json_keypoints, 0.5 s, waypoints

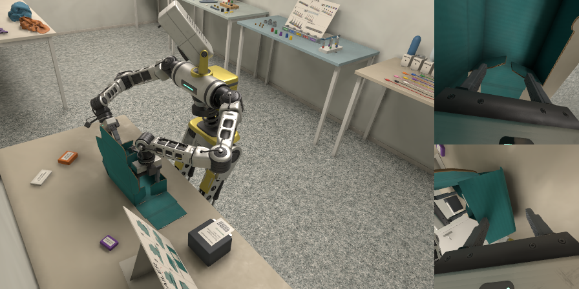R 431 -120 99, -1 65 -76, 0 -76 -65, 76. L 443 177 84, 1 0 -100, -100 0 -1, 79. Base. Camera 925 1091 1030, -55 -59 -58, -76 64 7
{"right": {"points": [432.0, -198.3, 189.8, 431.3, -83.5, 130.5, 431.5, -156.3, 67.6]}, "left": {"points": [441.5, 177.1, 204.4, 393.9, 176.7, 83.7, 492.5, 176.9, 85.1]}, "base": [0.0, 0.0, 0.000]}

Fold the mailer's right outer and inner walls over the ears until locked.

{"right": {"points": [432.3, -115.7, 179.5, 431.0, -9.0, 109.8, 431.4, -77.0, 58.1]}, "left": {"points": [441.8, 177.9, 192.7, 392.2, 177.4, 72.8, 491.3, 177.6, 72.7]}, "base": [0.0, -0.1, 0.000]}
